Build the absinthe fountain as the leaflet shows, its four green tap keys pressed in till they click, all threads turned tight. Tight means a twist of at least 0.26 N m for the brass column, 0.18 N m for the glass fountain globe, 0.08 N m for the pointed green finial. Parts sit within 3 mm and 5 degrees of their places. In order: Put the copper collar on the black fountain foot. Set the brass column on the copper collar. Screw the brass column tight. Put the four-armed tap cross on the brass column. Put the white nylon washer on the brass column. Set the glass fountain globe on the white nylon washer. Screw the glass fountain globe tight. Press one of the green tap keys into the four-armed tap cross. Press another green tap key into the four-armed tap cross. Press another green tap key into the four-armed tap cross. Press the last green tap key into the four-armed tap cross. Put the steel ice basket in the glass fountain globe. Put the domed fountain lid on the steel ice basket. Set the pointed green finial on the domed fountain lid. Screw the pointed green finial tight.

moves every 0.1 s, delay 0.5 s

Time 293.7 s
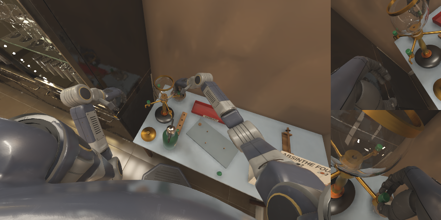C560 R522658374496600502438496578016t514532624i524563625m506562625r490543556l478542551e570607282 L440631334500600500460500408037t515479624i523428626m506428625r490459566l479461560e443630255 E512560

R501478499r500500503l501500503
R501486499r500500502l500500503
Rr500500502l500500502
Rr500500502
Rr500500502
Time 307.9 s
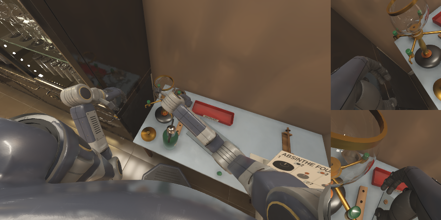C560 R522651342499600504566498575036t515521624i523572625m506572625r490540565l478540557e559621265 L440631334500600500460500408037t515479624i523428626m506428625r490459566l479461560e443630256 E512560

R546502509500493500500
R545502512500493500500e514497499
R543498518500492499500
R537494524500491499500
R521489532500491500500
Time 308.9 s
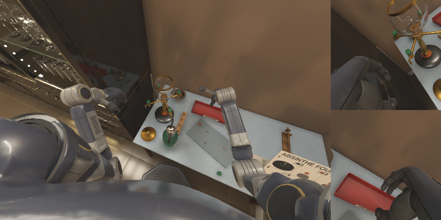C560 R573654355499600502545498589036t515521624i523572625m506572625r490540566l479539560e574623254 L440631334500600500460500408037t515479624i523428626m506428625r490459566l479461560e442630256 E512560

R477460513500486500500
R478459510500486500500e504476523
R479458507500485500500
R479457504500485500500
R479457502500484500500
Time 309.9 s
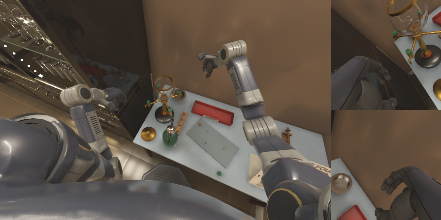C560 R556620379500600501500499600036t515521624i523572625m506572625r490540566l479539560e580599285 L440631334500600500460500408037t515479624i523428626m506428625r490459566l479461560e443630255 E512560

R493484499500494500500
hold
R501499499
hold
hold
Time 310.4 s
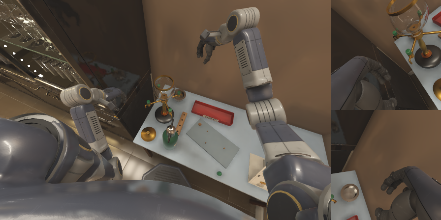C560 R544595380500600500468500595036t515521624i523572625m506572625r490540566l479539560e578586294 L440631334500600500460500408037t515479624i523428626m506428625r490459566l479461560e443630255 E512560

hold
R500501498 L500501499
R500504498e502502500 L500504499e497504500
R500508499e502506501 L500508498e496509501
R500512499e500511501 L500512499e497514501
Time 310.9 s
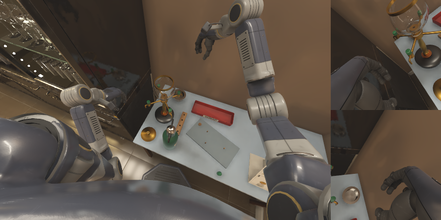C560 R543591380500600500463500593036t515521624i523572625m506572625r490540566l479539560e578583296 L440631334500600500460500408037t515479624i523428626m506428625r490459566l479461560e443630255 E512560

R500516498e499516501 L501516499e498517501
R500520498e499520500 L500520499e500520500
R501524499e499522500 L500524499e503521499
R501524499e500522499 L500524499e503521498
R500521498e500520500 L500521498e500520500
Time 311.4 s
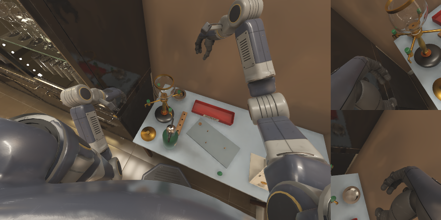C560 R543591380500600500464500593036t515521624i523572625m506572625r490540566l479539560e578581296 L440632334500600500460500408037t515479624i523428626m506428625r490459566l479461560e442629255 E512560

R500518498e499519501 L500518498e498520501
R500518498e499519501 L500518499e498520501
R500520499e499519501 L500520499e499520501
R500521499e500520501 L500521499e500520500
R500519499e500519501 L500519499e499520501
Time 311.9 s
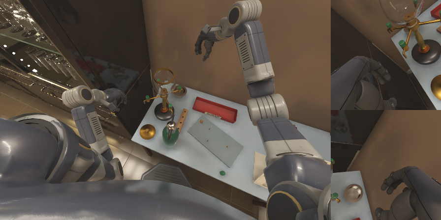C560 R543593380500600500464500593036t515521624i523572625m506572625r490540566l479539560e578583295 L440633334500600500460500408037t515479624i523428626m506428625r490459566l479461560e444630254 E512560

R501519498e499519501 L500519499e499520501
R501519498e499519501 L501519499e498520501
R500519498e499519501 L501520499e499520500
R500518499e499518501 L500518499e499520501
R500518499e499518501 L500518498e498520502
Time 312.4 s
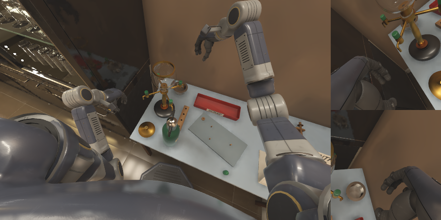C560 R543593380500600500464500593036t515521624i523572625m506572625r490540566l479539560e578582295 L440633334500600500460500408037t515479624i523428626m506428625r490459566l479461560e444629254 E512560

R500519499e500519501 L500519499e498520501
R500520498e500519500 L500520499e499520500
R500520498e499519500 L500520499e500520500
R500519499e499519501 L500519499e499520501
R500518499e499519501 L500518499e498520501
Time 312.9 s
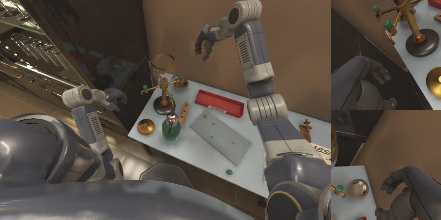C560 R543593380500600500464500593036t515521624i523572625m506572625r490540566l479539560e578583296 L440633334500600500460500408037t515479624i523428626m506428625r490459566l479461560e444630254 E512560

R500519499e499519501 L500519499e499520501
R500519499e500519501 L500519499e499520501
R501519499e500519501 L500519499e499520501
R501519498e499519501 L500519499e499520500
R500518498e499519501 L500519499e498520500
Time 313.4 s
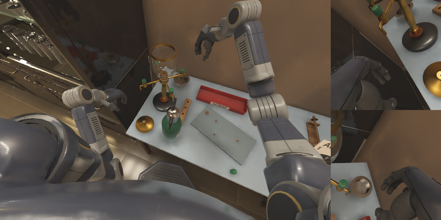C560 R543593380500600500464500593036t515521624i523572625m506572625r490540566l479539560e578582296 L440633334500600500460500408037t515479624i523428626m506428625r490459566l479461560e444629254 E512560

R500516499e499517502 L500516499e496520502
R500512499e500514502 L500511499e494518504
R500507499e500508502 L501507499e496512503
hold
hold
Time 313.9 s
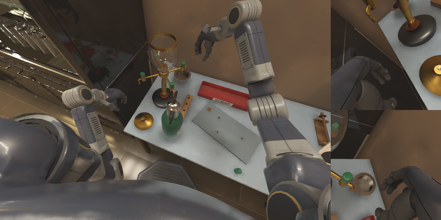C560 R543593380500600500464500593036t515521624i523572625m506572625r490540566l479539560e578582296 L440633334500600500460500408037t515479624i523428626m506428625r490459566l479461560e444629254 E512560

hold
hold
R497515504504499502500t500497500i500503500m500504500
R494530510507498503500
R493539514509498504500 L500500499
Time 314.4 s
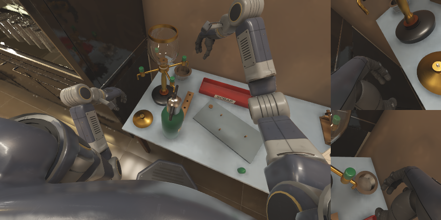C561 R543591380500600500464500593036t515521624i523572625m506572625r490540566l479539560e578582296 L440631334500600500460500408037t515479624i523428626m506428625r490459566l479461560e442630255 E512560

R492542516511498505500
R491543516512498505500
R491543516512498505500
R491541515511498505500
R492538514510499505500
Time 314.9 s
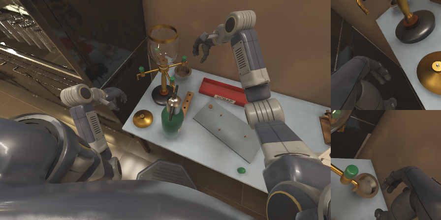C560 R541600384497600507462492592042t515519624i523575625m506575625r490540566l479539560e578587294 L440631334500600500460500408037t515479624i523428626m506428625r490459566l479461560e442630256 E512560

R494533512509499504500
R495526509507499503500
R497514504504500502500
R500504501
hold
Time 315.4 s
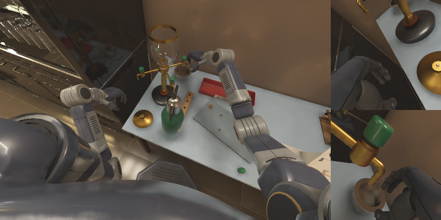C560 R536623394487595527460470587043t515518624i523575625m506576625r490540566l479539560e573602286 L440631334500600500460500408037t515479624i523428626m506428625r490459566l479461560e442629255 E512560

hold
hold
hold
R499511498t500505500i500495500m500496500
R499522498
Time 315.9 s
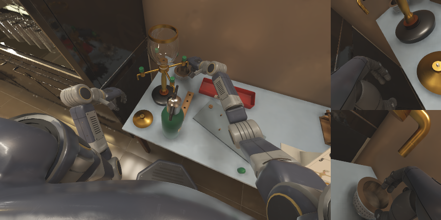C560 R534633398483592535461461584043t515518624i523575625m506576625r490540566l479539560e570605284 L440631334500600500460500408037t515479624i523428626m506428625r490459566l479461560e442629255 E512560

R500525499t500505500i500495500m500496500
R501520499t500504500i500495500m500496500
R500514499i500495500m500496500
R500508499t500503500i500495500m500496500
R500504498t500503500i500495500m500496500
Rt500503500i500495500m500496500
R500499499t500504500i500495500m500496500
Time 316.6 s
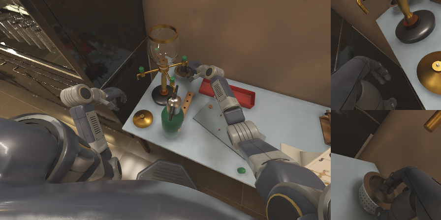C560 R534641398483592535461461584034t515523624i523570625m506572625r490540566l479539560e568607283 L440631334500600500460500408037t515479624i523428626m506428625r490459566l479461560e442629255 E512560

Rt500504500i500495500m500496500
Rt500504500i500495500m500496500
Rt500504500i500494500m500496500
Rt500504500i500494500m500496500
Rt500504500i500494499m500496500
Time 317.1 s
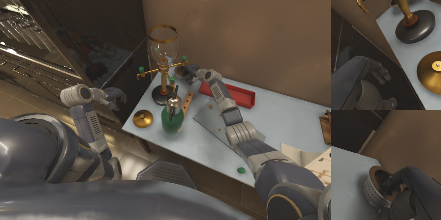C560 R534645398483592535461461584022t515527624i523562626m506566625r490540566l479539560e567607283 L440631334500600500460500408037t515479624i523428626m506428625r490459566l479461560e442629255 E512560

Rt500504500i500496499m500496500
Rt500504500i500499500m500496500
Rt500499500m500496500
Rm500496500
Rt500504499i499497499m500499500
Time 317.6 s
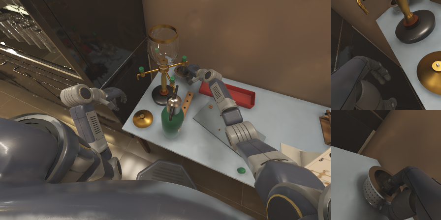C560 R534645398483592535461461584009t515533624i524554626m506559625r490540566l479539560e567607283 L440631334500600500460500408037t515479624i523428626m506428625r490459566l479461560e442629255 E512560

Rt501514496i498493497m500497497r500500498l500501498
R500498499t502521493i497490496m500493496r500500497l500500497
R500491498t502521492i497490496m499491495r500500497l501500497
R501482498i498490496r500500497l501500497e507497501
R506477496i498489495r500500497
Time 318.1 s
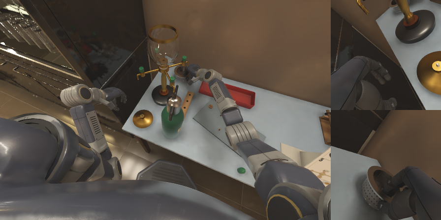C560 R534645398483592535461461584003t515535624i524552626m506553625r490540566l479539560e567607283 L440631334500600500460500408037t515479624i523428626m506428625r490459566l479461560e442629255 E512560

R510472494r500500497l500500498
R514467491r500500497l500500498
R518463489
R522459487i497490496r500501497l500501498
R522456485
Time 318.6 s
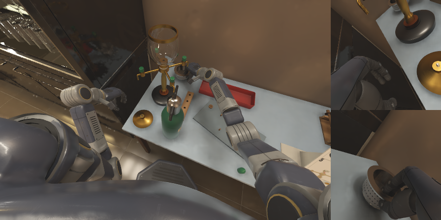C560 R534642397483592535461462584000t515539624i523551625m506553624r490540563l479539556e569607283 L440631334500600500460500408037t515479624i523428626m506428625r490459566l479461560e442629255 E512560

R516454486
R509452487500499500500r499501499l500501499
R501450489e511484509
R493450490e508481513
R486451491r500501499l500501499e503480515
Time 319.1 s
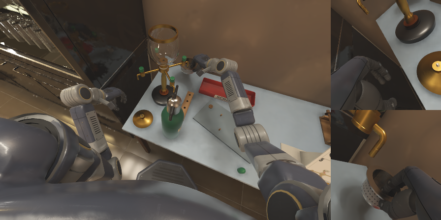C560 R542623393483592535461461584000t515538624i524550625m505553624r490540559l479540553e575607280 L440631334500600500460500408037t515479624i523428626m506428625r490459566l479461560e442629255 E512560

R481452493e500478517
R478453494
R476456494
R477460495
R480467496
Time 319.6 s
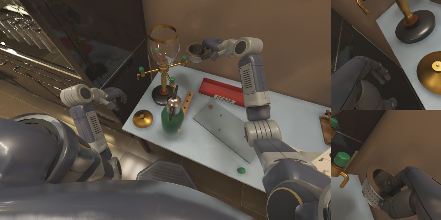C560 R545597386483592535460461583000t515538624i523551625m505553624r490542557l478541551e581600283 L440631334500600500460500408037t515479624i523428626m506428625r490459566l479461560e442629255 E512560

R488481498
R496494499
hold
hold
hold
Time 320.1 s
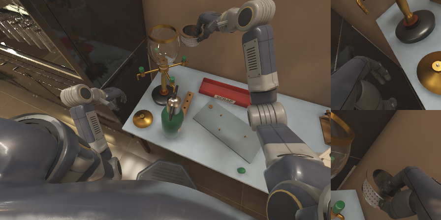C560 R534572383483592535460461583000t515539624i523551625m505553624r490542556l478542551e580587293 L440631334500600500460500408037t515479624i523428626m506428625r490459566l479461560e442629255 E512560

hold
R500497498 L500497499
R500493498e501494500 L500494499e499495501
R500489499e501489500 L500490499e501489500
R501485499e500486499 L500486499e501485499
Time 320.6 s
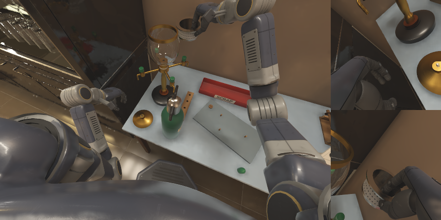C560 R530568383483592535460461583000t515539624i523551625m505553624r490542556l478542551e578584295 L440631334500600500460500408037t515479624i523428626m506428625r490459566l479461560e442629255 E512560

R501483498e500484499 L500483499e500482500
R500479498e500480500 L500480499e499480500
R500476499e500477501 L500476499e497479502
R500473499e499475502 L500473499e495479504
R500474499e499477502 L501474499e496479503
R500477498e500479500 L500478499e499479501
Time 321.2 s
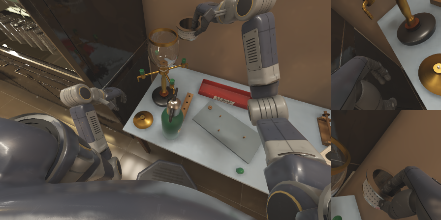C561 R530567383483592535460461583000t515539624i523551625m505553624r490542556l478542551e578584295 L440631334500600500460500408037t515479624i523428626m506428625r490459566l479461560e442629255 E512560

R500480498e500480499 L500480499e500479499
R501478499e500479500 L500479498e499479500
R501479499e500480500 L500479498e500480500
R500479498e500480500 L500479499e499480501
R500480498e500481500 L500480499e500480500
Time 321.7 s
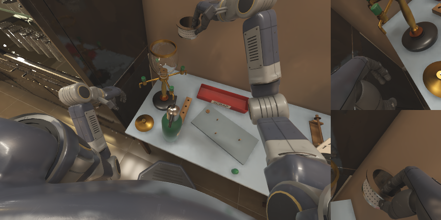C560 R530566383483592535460461583000t515539624i523551625m505553624r490542556l478542551e578582296 L440630334500600500460500408037t515479624i523428626m506428625r490459566l479461560e441629257 E512560

R500478499e500480500 L500479499e499480501
R500479499e500480500 L501480499e499480501
R500480498e500481500 L501481499e500480500
R501479498e500480500 L500479499e499480501
R501479499e500480500 L500479499e499480501
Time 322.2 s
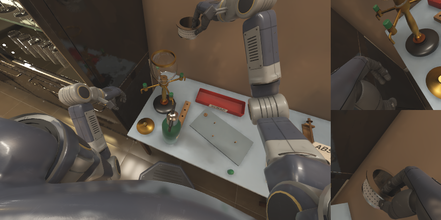C560 R530566383483592535460461583000t515539624i523551625m505553624r490542556l478542551e578583296 L440630334500600500460500408037t515479624i523428626m506428625r490459566l479461560e441629256 E512560

R500480499e500481500 L500480499e500480500
R500479498e499480500 L500480499e499480500
R500479498t504520492i497489495m500492496r500501500e500480500 L500480499e499480500
R500479498e500480500 L500479498e499480501
R501480498e500481500 L500480498e500480500
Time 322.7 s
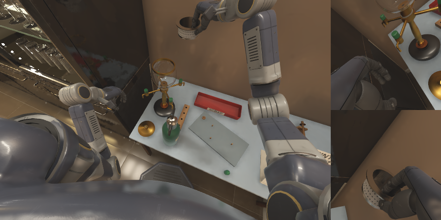C560 R530566383483592535460461583000t515538624i523551625m505553624r490542556l478542551e578581296 L440630334500600500460500408037t515479624i523428626m506428625r490459566l479461560e441628256 E512560

R501478499e499479500 L500479499e499480501
R500478499e500479501 L500479499e498480501
R500479498e500480500 L501479499e499480501
R500480498e500481500 L500480499e500480500
R500479498e500480500 L500479498e499480500
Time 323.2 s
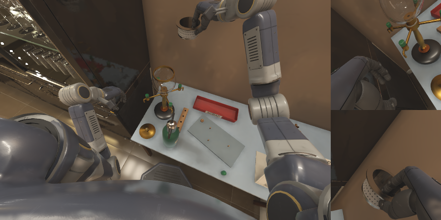C560 R530566383483592535460461583000t515539624i523550625m506553625r490543556l478542551e579583296 L440630334500600500460500408037t515479624i523428626m506428625r490459566l479461560e441629256 E512560

R500479498e500480500 L500480498e499480500
R501479498e499480500 L501480499e500480500
R501479499e499480500 L501480499e500480501
R500480499e500480500 L500480499e500480500
R500483498e500482499 L500483499e502480498
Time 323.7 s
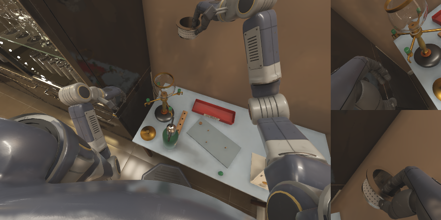C560 R530566383483592535460461583000t515539624i523550625m506553625r490543556l478542551e578583296 L440630334500600500460500408037t515479624i523428626m506428625r490459566l479461560e441629256 E512560

R500486498e500486498 L500487498e504482497
R500490498e500491499 L500491498e502489499
R501495498 L500495499e499495501
R501498499
hold
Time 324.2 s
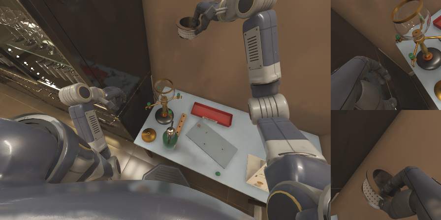C560 R530566383483592535460461583000t515539624i523550625m506553625r490543556l478542551e578583296 L440630334500600500460500408037t515479624i523428626m506428625r490459566l479461560e441629256 E512560

hold
hold
hold
R494510491501495500500
R487523484501490500500
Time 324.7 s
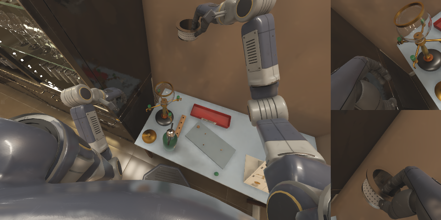C560 R531568383483592535460461583000t515539624i523550625m506553625r490543556l478542551e579584295 L440632334500600500460500408037t515479624i523428626m506428625r490459566l479461560e442630255 E512560

R483532480500487500500
R480536477500484500500
R478539476500483501500
R478540476500483501500
R478541476500482500500
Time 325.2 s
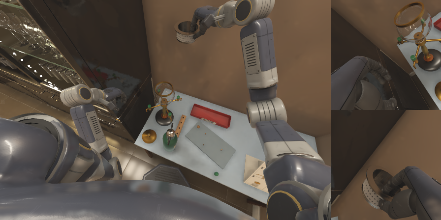C560 R528572381482592534456461581000t515539624i523550625m506553625r490543556l478542551e579586294 L440632334500600500460500408037t515479624i523428626m506428625r490459566l479461560e442630255 E512560

R479540476500482500500
R481537479500484500500
R485534483500487500500
R490530488500490500500e498509491
R494524492500493501500e499506494
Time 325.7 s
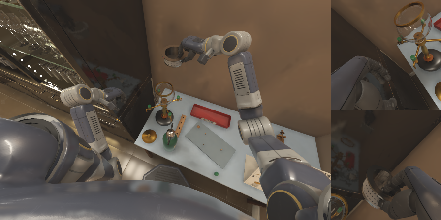C560 R516593369472592527433461564000t515539624i523550625m506553625r490543556l478542551e576601285 L440632334500600500460500408037t515479624i523428626m506428625r490459566l479461560e442630255 E512560

R498513496
R500503498500499500500
R500499498
hold
hold
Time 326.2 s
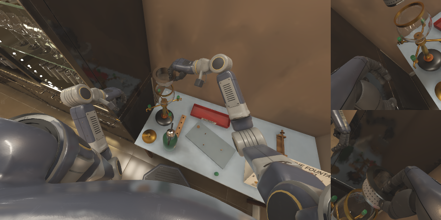C560 R507613360466592519419461545000t515539624i523550625m506553625r490543556l478542551e574610278 L440632334500600500460500408037t515479624i523428626m506428625r490459566l479461560e442629255 E512560

hold
R501509500499500500500
R501519501498500500500
R501522501497500500500
R501520501
R501512499499500500500
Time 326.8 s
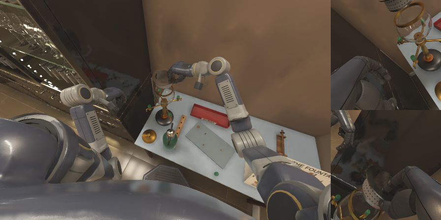C560 R507615359465592518419461543000t515539624i523550625m506553625r490543556l478542551e573611277 L440631334500600500460500408037t515479624i523428626m506428625r490459566l479461560e442630255 E512560

hold
hold
hold
R500499499
hold
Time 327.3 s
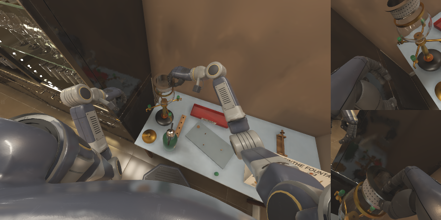C560 R507623360466593515419462544000t515539624i523550625m506553625r490543556l478542551e572612275 L440631334500600500460500408037t515479624i523428626m506428625r490459566l479461560e442630255 E512560

R500501499
R500504499
R500505499
R501503499
R501502499
R501502499
R500501498
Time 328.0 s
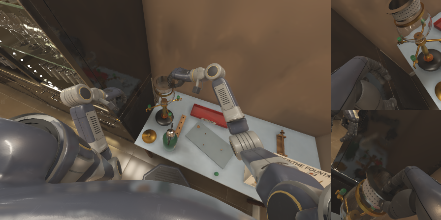C560 R507625360466593515419463545000t515539624i523550625m506553625r490543556l478542551e572612275 L440631334500600500460500408037t515479624i523428626m506428625r490459566l479461560e442630255 E512560

R500500498
hold
hold
R501503499
R501506499
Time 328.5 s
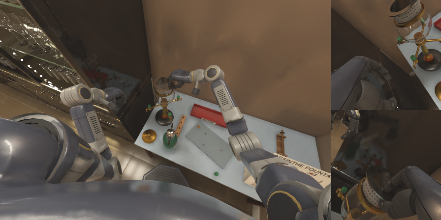C560 R507628361466593514419463545000t515539624i523550625m506553625r490543556l478542551e571613275 L440631334500600500460500408037t515479624i523428626m506428625r490459566l479461560e442630255 E512560

R500507498
R500507498500500499500
R499504499498500496500
R498500500496500492500
R497499500495500490500
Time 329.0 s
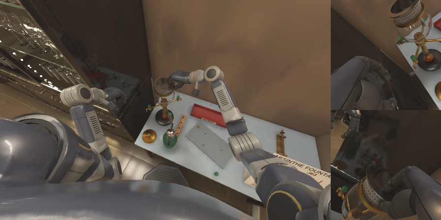C560 R507629361466593514419463545000t515539624i523550625m506553625r490543556l478542551e571613274 L440631334500600500460500408037t515479624i523428626m506428625r490459566l479461560e442630255 E512560

R498499500495500490500
R499499500497500494500
hold
hold
hold
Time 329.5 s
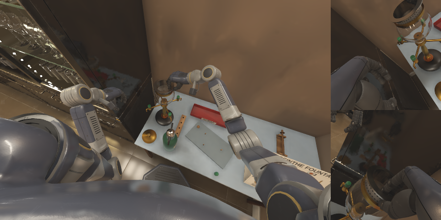C560 R507632361474596510416472546000t515539624i523551625m506553625r490543556l478542551e571612276 L440631334500600500460500408037t515479624i523428626m506428625r490459566l479461560e442630255 E512560

L501499498
Rt503515494i498492497m500494497
R501499498t501505498i499497499m500498499
Rt500499500i500501500m500501500
R502499498t500498500i500502500m500502500
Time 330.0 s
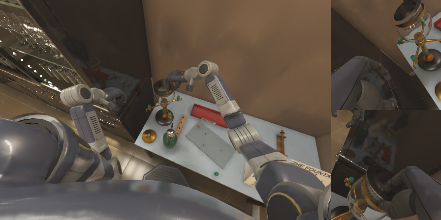C560 R506632361481598506414480547000t515539624i523551625m506553625r490543556l478542551e570608280 L440631334500600500460500408037t515479624i523428626m506428625r490459566l479461560e442630255 E512560

R503499497t500497500i500503500m500503500
R504499497t500496500i500504500m500504500
R504499497t500488500i500515499m500513499r500498503l500498504
R504499497t500485500i501521498m499517499r500499503l500499503
R503499497i500518499m500516500r500498507l501498506
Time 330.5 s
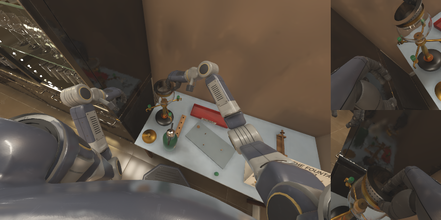C560 R507632361481598506414480547001t515537624i523552626m506554625r490543556l478542551e571609280 L440631334500600500460500408037t515479624i523428626m506428625r490459566l479461560e442630255 E512560

R503500497i500507500m500507500r500500504l501499503
Ri500500501m501500501r500500504l500500503
R501499498i500498501r500500502l500500502
Rr500500502l501499502
R501499499i500499500l500500501
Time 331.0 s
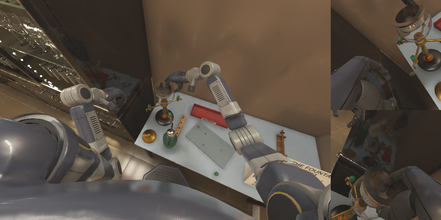C560 R508632360481598507414480547033t515524624i524571625m506571624r490542559l478540554e571609279 L440631334500600500460500408037t515479624i523428626m506428625r490459566l479461560e442630255 E512560

Rr500499501l500500501
R500497499r500499501l500500501
R500489498
R502481497r500500501
R510485488499501499500e510498497
R518495478499502498500
